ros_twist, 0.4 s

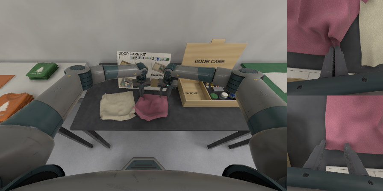R 641 -168 19, -1 0 -100, 17 98 -1, 48. L 658 16 14, 0 1 -100, -17 99 0, 2. Base. Head 0 52. Camera 131 -1 681, 61 0 -79, 0 -100 0

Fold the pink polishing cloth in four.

right_twist: {linear: {x: 0.000, y: -0.003, z: 0.001}, angular: {x: 0.00, y: 0.00, z: 0.00}}
right_gripper: {position: 0.048}
left_twist: {linear: {x: 0.000, y: 0.000, z: 0.000}, angular: {x: 0.00, y: 0.00, z: 0.00}}
left_gripper: {position: 0.000}
cmd_vel: {linear: {x: 0.000, y: 0.000}, angular: {z: 0.000}}
head: {pan: 0.00, tilt: 0.00}
